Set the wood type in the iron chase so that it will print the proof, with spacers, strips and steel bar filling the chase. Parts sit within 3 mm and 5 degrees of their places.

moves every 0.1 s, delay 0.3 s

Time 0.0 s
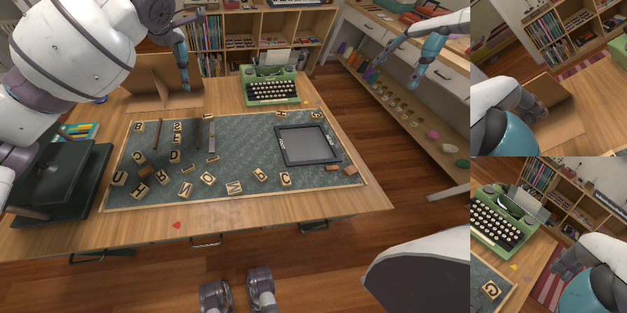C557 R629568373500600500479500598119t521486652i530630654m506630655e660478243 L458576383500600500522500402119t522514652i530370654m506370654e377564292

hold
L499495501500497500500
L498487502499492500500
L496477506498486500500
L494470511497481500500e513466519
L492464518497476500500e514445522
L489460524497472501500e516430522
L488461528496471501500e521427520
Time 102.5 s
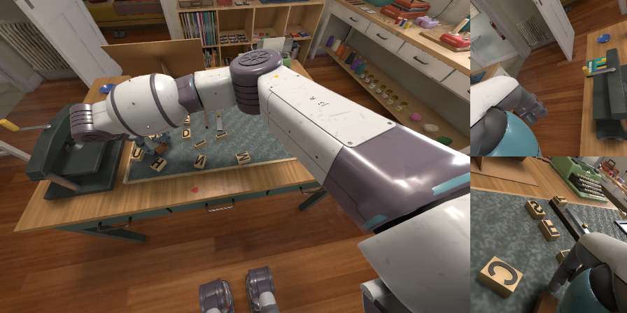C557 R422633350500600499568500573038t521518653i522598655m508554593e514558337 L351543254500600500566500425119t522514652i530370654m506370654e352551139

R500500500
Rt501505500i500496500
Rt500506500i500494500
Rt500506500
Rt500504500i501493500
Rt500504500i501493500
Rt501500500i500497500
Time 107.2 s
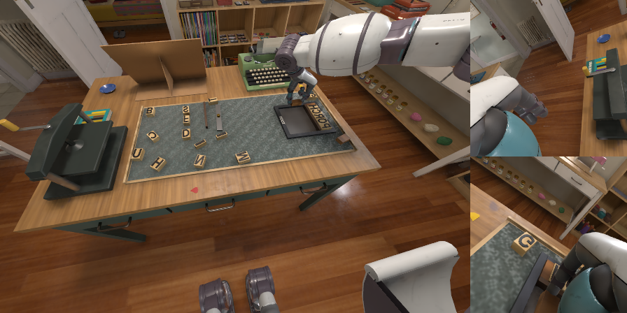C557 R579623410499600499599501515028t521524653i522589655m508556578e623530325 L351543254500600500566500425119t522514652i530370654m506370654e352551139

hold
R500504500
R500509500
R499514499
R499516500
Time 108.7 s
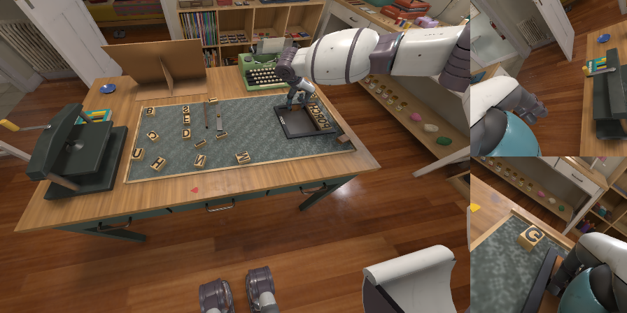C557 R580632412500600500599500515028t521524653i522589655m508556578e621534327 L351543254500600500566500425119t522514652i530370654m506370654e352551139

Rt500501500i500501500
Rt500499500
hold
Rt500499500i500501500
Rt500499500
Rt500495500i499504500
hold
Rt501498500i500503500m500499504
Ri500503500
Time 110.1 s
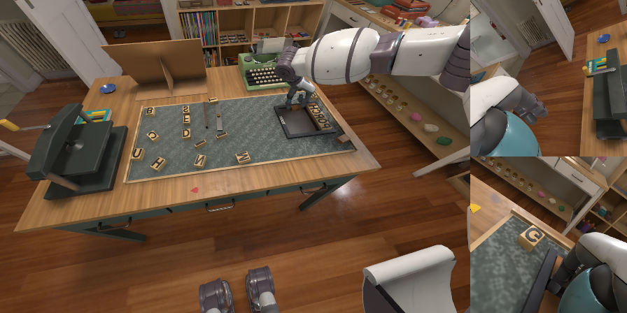C557 R580631412500600500599500515035t521520653i521596655m508555582e621534327 L351543254500600500566500425119t522514652i530370654m506370654e352551139

R484484495500495500500i500499500m500499505
R471486492500490500500t500501500m500500507e495490503
R458489488500484500500m500500507e493488504
R447492485500480500500m500500505e490492506
R440496482499477500500m500500503e487496508
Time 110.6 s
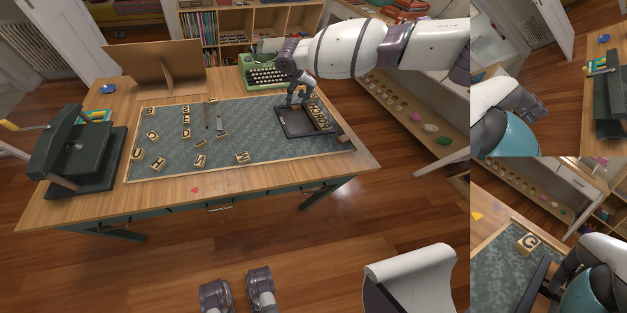C557 R574623410500600500598500522035t522520653i521596655m508554587e622530326 L351543254500600500566500425119t522514652i530370654m506370654e352551139

R436497481499475500500m500500502e483495510
R434499480500474500500e480494511
R434498481500475501500m500500501e479494511
R433499481500475501500e476495512
R433499481500474501500e475497512
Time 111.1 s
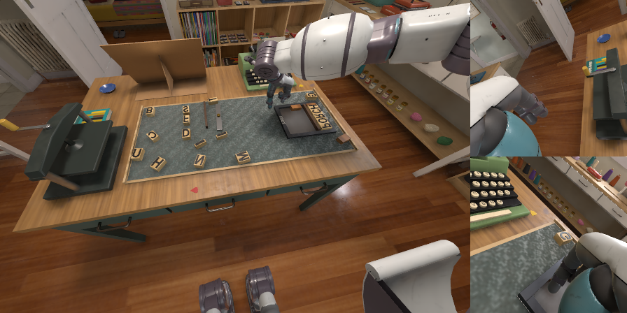C557 R544620402501600500581499559034t522521653i521596655m508554592e614526330 L351542254500600500566500425119t522514652i530370654m506370654e352551139

R434499481500474501500e473499512
R434499481499475501500e471499512
R434499480499475501500e471497511
R434500481500474501500e468497511
R434500481500474501500e468498510
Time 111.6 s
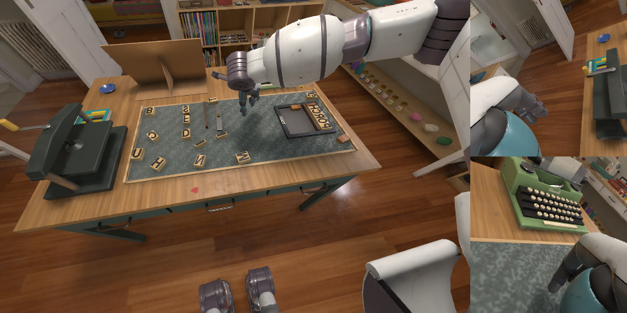C557 R510620392501600500547500588034t522521653i521596655m508554593e600525337 L351543254500600500566500425119t522514652i530370654m506370654e352551139

R434502480500474501500e466502510 Le499503502
R433499482500475502500e464501509
R434503481499475501500e465502508
R433498482500474501500e463501507
R433500481500474501500e461503506
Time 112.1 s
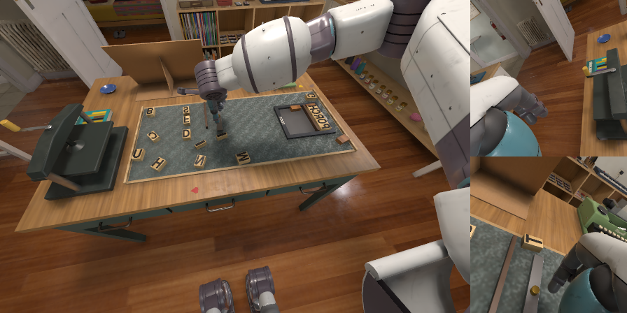C557 R476621382501600500504500600034t522521653i521596655m508554593e582524343 L351543254500600500566500425119t522514652i530370654m506370654e352551139

R434503481500475501500e461506505
R433500483500475502500e459503503
R434503482499474502500e458503501
R436502482500475502500e460505500
R442502484500478502500e461507499
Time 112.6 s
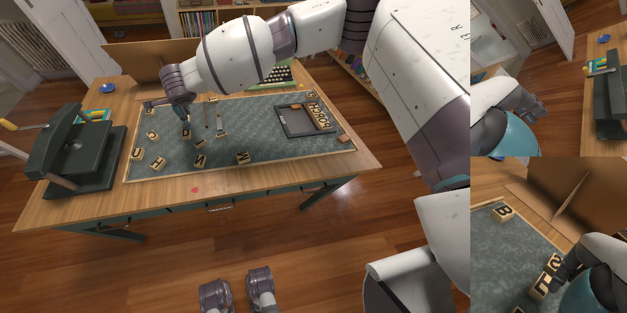C557 R442620373502600500460500591034t522521653i521596655m508554593e561524346 L351542254500600500566500425119t522514652i530370654m506370654e352550140

R453507486500482501500e468510499
R463504492500487502500e475506498
R478506495500492501500
R490502499500496501500
hold
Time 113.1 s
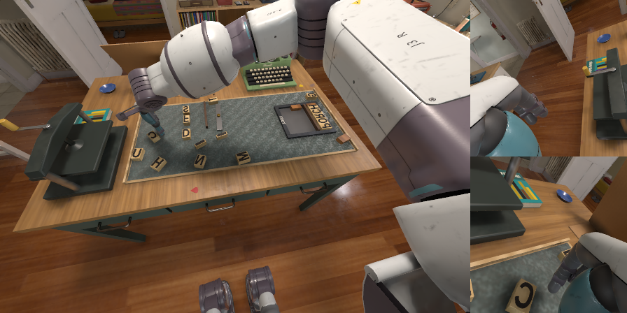C557 R416623365501600500430501571034t522521653i521596655m508554593e542527345 L351542254500600500566500425119t522514652i530370654m506370654e352551140

hold
hold
R494506500t500498500i500501500
R489511500t500497500i500502500
R490515500
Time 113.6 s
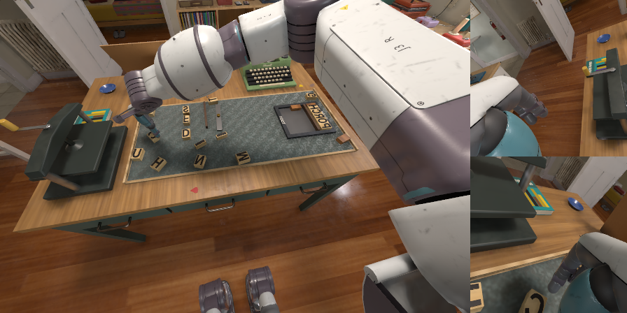C557 R413624365500600500427500569034t522521653i521596655m508554593e540528345 L351543254500600500566500425119t522514652i530370654m506370654e352551139

R496514501
R500513501
R501511500500500501500e500506500
hold
hold
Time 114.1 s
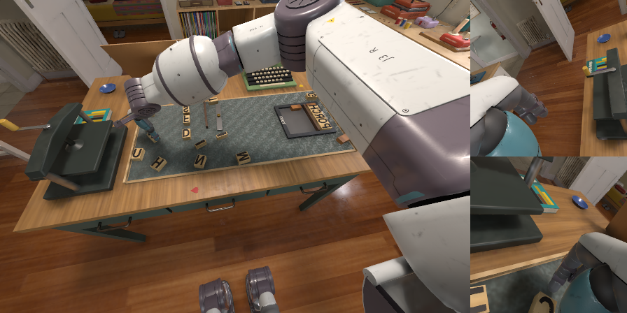C557 R410630365501600500427500569038t521518653i522598655m508554593e537533345 L351543254500600500566500425119t522514652i530370654m506370654e352551139

R500500500
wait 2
Rt500504500i500496500
Rt500506500i500495500
Ri500495500
Rt500504500i501494500
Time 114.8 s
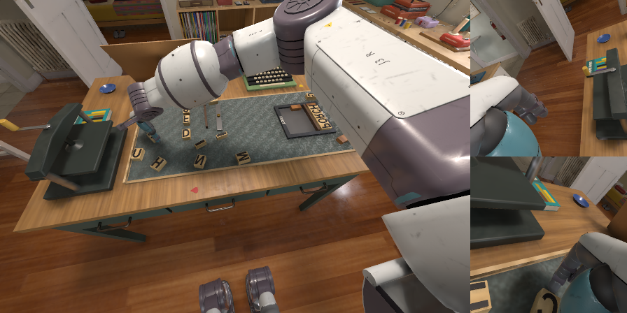C557 R410632365500600500427500569037t521519653i522597655m508554593e537534345 L351543254500600500566500425119t522514652i530370654m506370654e352551139

Rt500504500i501493500
Rt500499500i500498500
Rt500504499i500495499m500500499
Rt501509498i501491498m500500496
Rt501513498i501488498
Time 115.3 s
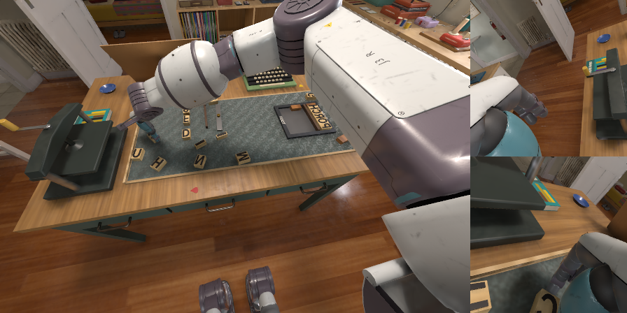C557 R410632365500600500427500569029t521523653i522591655m508554593e537534345 L351543254500600500566500425119t522514652i530370654m506370654e352551139

Rm500500496
R500498500t501513498i502488498m500500496
R500495500i502488498m500500496
R500488500m500500496
R500480500
R505477502500502500500m500500496e505482500
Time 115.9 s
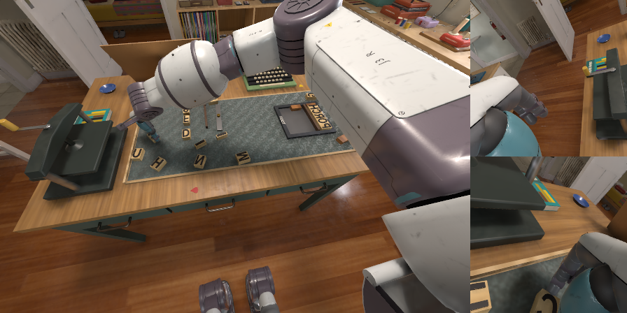C557 R410631365500600500427500569027t522525653i522590655m509555586e537533345 L351543254500600500566500425119t522514652i530370654m506370654e352551139

R515480504500506500500
R530485507500511500500m500500496
R543489510499515500500e533490503
R554492513499519499500m500501498e538490502
R562496515500523499500e541492501
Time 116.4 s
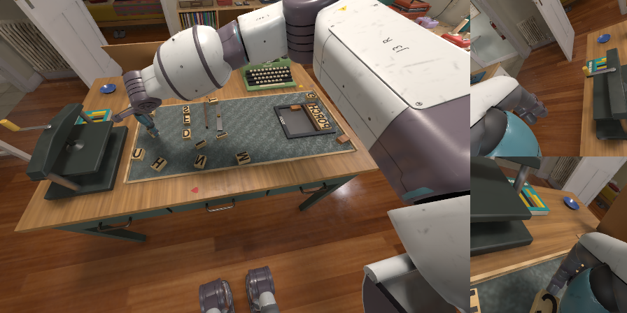C557 R416622366500600500433499574027t522525653i522590655m509555581e543527345 L351543254500600500566500425119t522514652i530370654m506370654e352551139

R567497516500525499500e545496500
R569499516500526499500e545496498
R568498516500526499500e544495496
R568497517500526499500e541495495 Le500499500
R570502515499526498500e541499494
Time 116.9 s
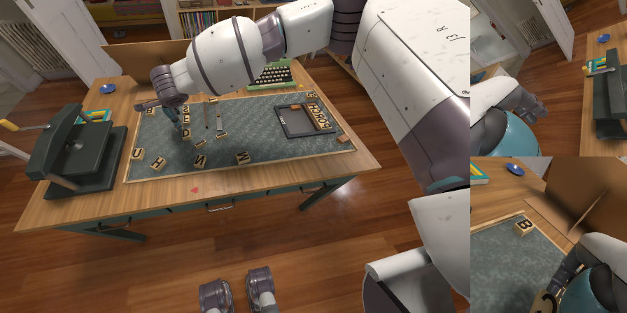C557 R447619373499600500467500594028t522525653i522590655m509556579e565524345 L351543254500600500566500425119t522514652i530370654m506370654e352551139

R569500516499526498500e539500493
R568499517500526499500e538498491 Le499500502
R569501516500526499500e536499490
R568498517500526499500e535499489
R569502516499526498500e536501488
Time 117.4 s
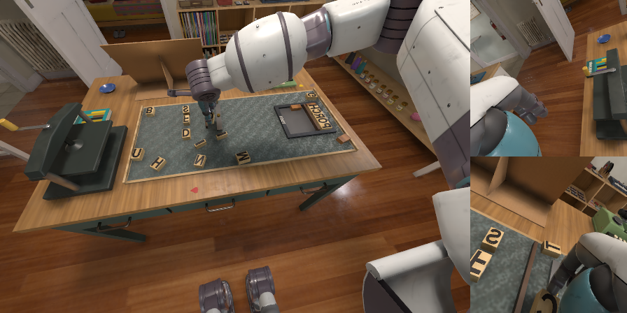C557 R482618381499600500512500599028t522525653i522590655m509556579e587522341 L351542254500600500566500425119t522514652i530370654m506370654e352550140

R569502517499526498500e535501487
R569500517500526499500e533500486
R570504515500526499500e531504486
R569501516500526499500e529505486
R568501517499526499500e527505486
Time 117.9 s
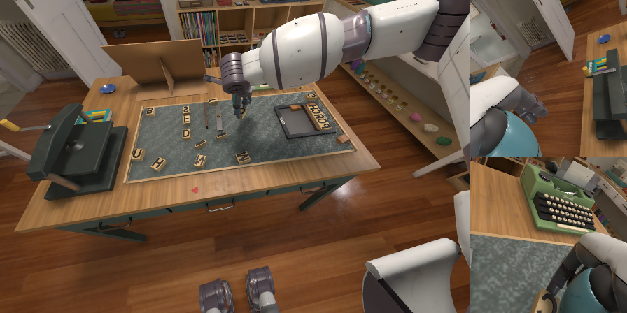C557 R516619389499600500554501584028t522525653i522590655m509556579e606524335 L351543254500600500566500425119t522514652i530370654m506370654e352551139

R569502517499526499500e525504486
R569501517500526499500e525503485
R569503516500526499500e521505487
R565504515500525499500e519507488
R559503515500523499500e515505490
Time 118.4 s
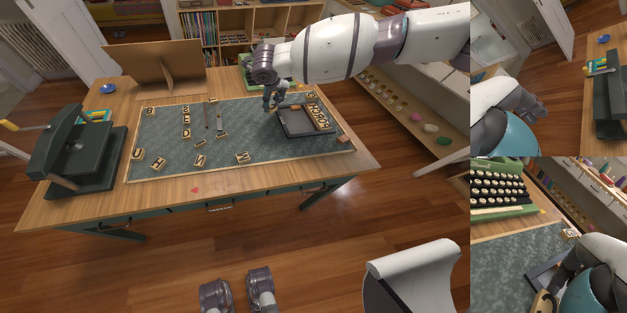C557 R551619397499600500585501552028t522525653i522590655m509556579e621526327 L351543254500600500566500425119t522514652i530370654m506370654e352551139

R549504512500518499500e509505494
R537506509500514499500e506505496
R523506506500509499500e503504498
R510504502e500501500
Re500499500
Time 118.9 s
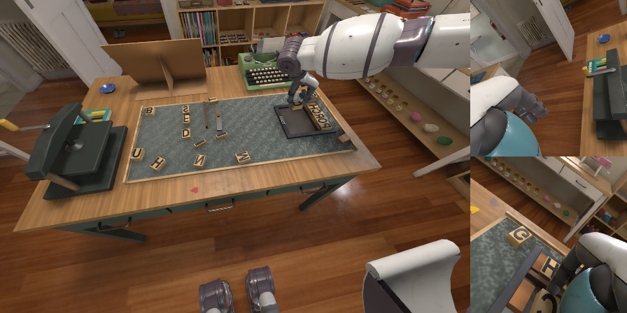C557 R579621403499600500598501518028t522525653i522590655m509556579e628528321 L351543254500600500566500425119t522514652i530370654m506370654e352551139

R499500500
hold
hold
hold
R500504499500501500500
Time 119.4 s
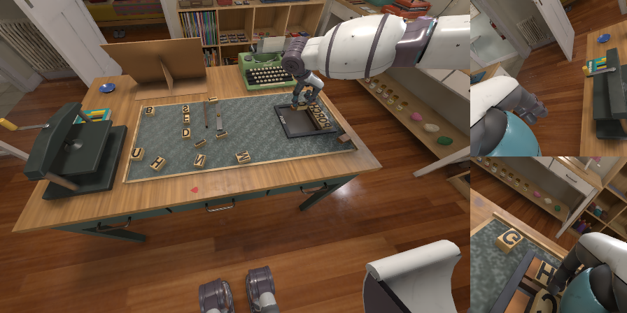C557 R582621403500600500599500515028t522525653i522590655m509556579e628528321 L351542254500600500566500425119t522514652i530370654m506370654e352550140

R499508498
R499513499500501500500t502512499i501488498
R499516500
R500516501
R500513502
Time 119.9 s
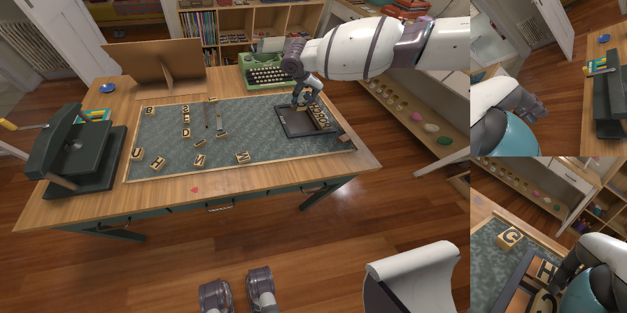C557 R581624403500600500599500514028t522525653i522590655m509556579e628529322 L351542254500600500566500425119t522514652i530370654m506370654e352551140

R500508502
R500506502
hold
hold
hold
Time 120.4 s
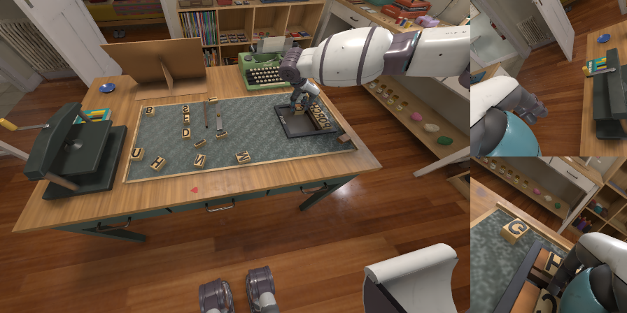C557 R581630404500600500599500514028t522525654i522590655m509556579e626532323 L351542254500600500566500425119t522514652i530370654m506370654e352551140

Rt501509498i501491498
Rt500503500i500497500
Rt500499500i500501500
hold
Rt500499500i500501500
hold
Rt501497500i500503500
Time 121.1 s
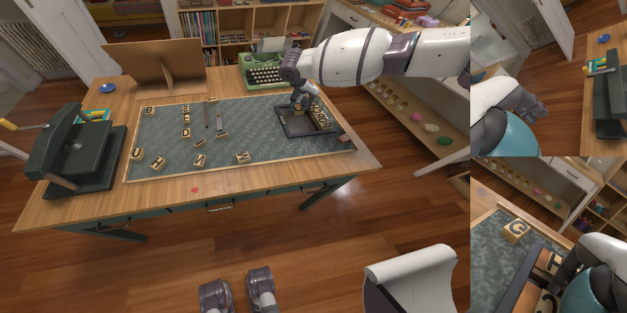C557 R581630404500600500599500514030t522523654i522592655m509556579e626532323 L351542254500600500566500425119t522514652i530370654m506370654e352551140

Rt501495500i500504500
Rt500496500
Rt500499500m500499504
R500499500
R500496500
R500491500e501494499
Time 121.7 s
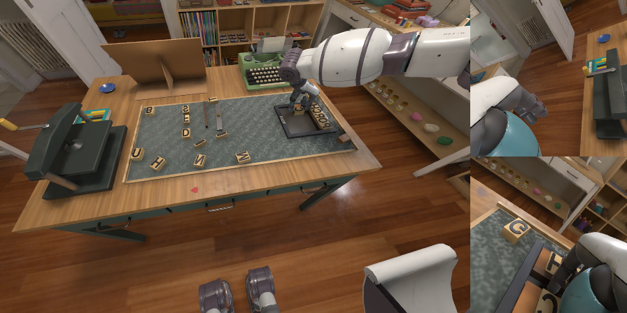C557 R581630404500600500599500514036t522519654i522595655m509556579e626532323 L351542254500600500566500425119t522514652i530370654m506370654e352551140

R500485500e502490498
R498481499t499501500m500500504
R491483495500499500500i500499500m500500507
R481485491500498500500m500500507
R468489485499496500500m500500506e491495506
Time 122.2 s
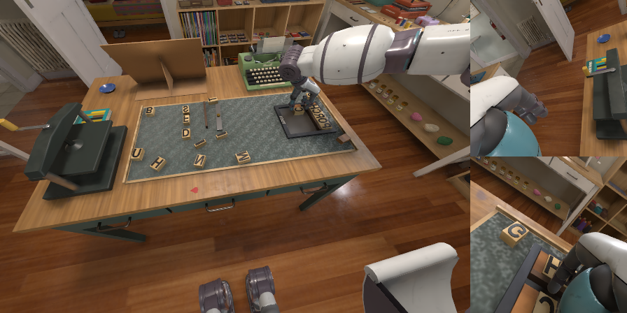C557 R581626404500600500599500514035t522519654i522596655m509555583e627530323 L351542254500600500566500425119t522514652i530370654m506370654e352551140

R457492480499495500500e485494510
R446495475500494500500e480494513
R441498472500493499500m500500501e475498516
R438497471499493500500m500500501e470498518
R438499471499493500500e469501518
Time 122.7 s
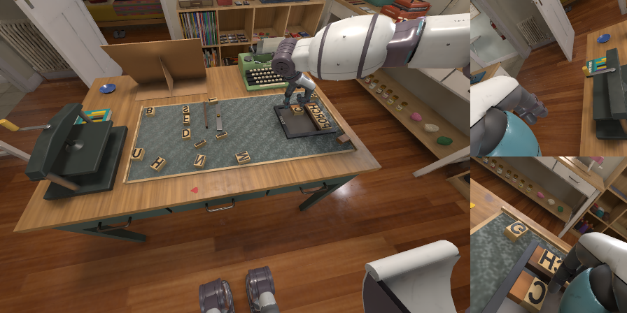C557 R566621398500600500598500519034t522520654i522595655m509554592e622528326 L351543254500600500566500425119t522514652i530370654m506370654e352551139

R438498471499493500500e464501519
R438500471499493500500e461502519
R438499472499493500500e459500518
R438500471499493501500e457502517
R438500472500493501500e454503516
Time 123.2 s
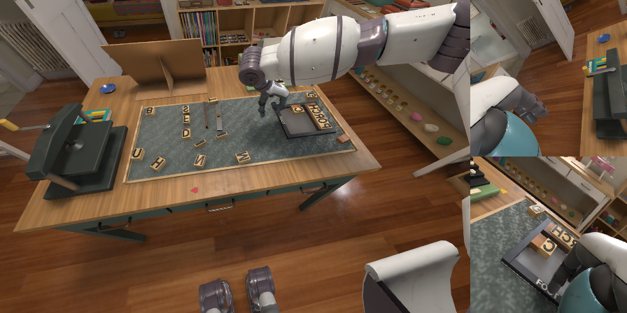C557 R535619383501600501595499531034t522520654i522595655m509554593e605527335 L351542254500600500566500425119t522514652i530370654m506370654e352551140

R439501471500493500500e450504515
R438501471499492500500e446497513
R438502471499492500500e440488511
R438502472500493501500e440489508 Le501500498
R439503471500493500500e441498505
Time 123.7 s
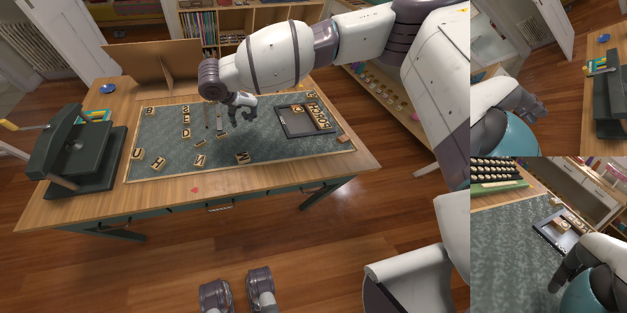C557 R503619369500600501590499543034t522520654i522595655m509554593e581528343 L351543254500600500566500425119t522514652i530370654m506370654e352551139

R444500474500494501500e448500502
R452505476499494500500e448492499
R462506483500495501500e457488497
R472507488500497501500
R486506493
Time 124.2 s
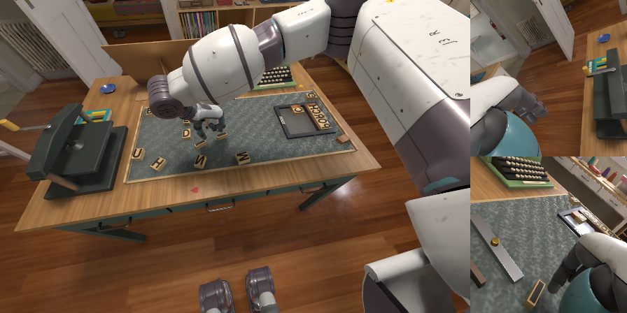C557 R473621355500600500584500554034t522520654i522595655m509554593e551525346 L351543254500600500566500425119t522514652i530370654m506370654e352551139

R496502497499499500500
hold
R501500500
hold
R499504504t500498500i500503500
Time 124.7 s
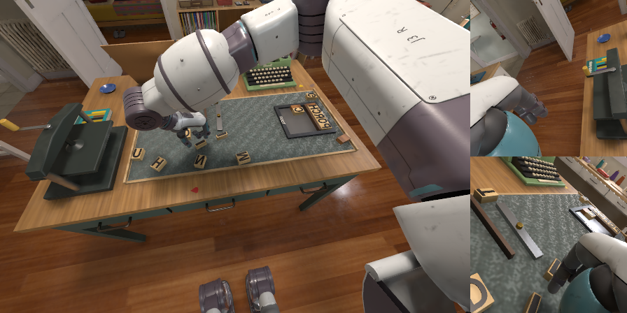C557 R463623350500600500582500557034t522520654i522595655m509554593e543524345 L351543254500600500566500425119t522514652i530370654m506370654e352551139

R500510511
R500515513t500498500
R500515508
R500514502
R500512499
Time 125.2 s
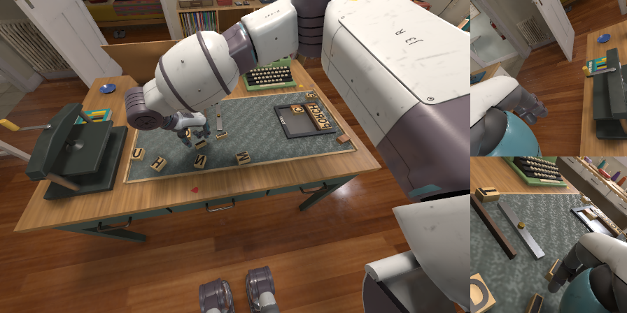C557 R463626353501600500582500557037t521519654i522597655m509554593e543526345 L351543254500600500566500425119t522514652i530370654m506370654e352551139

R500509500
hold
hold
R500500500
hold
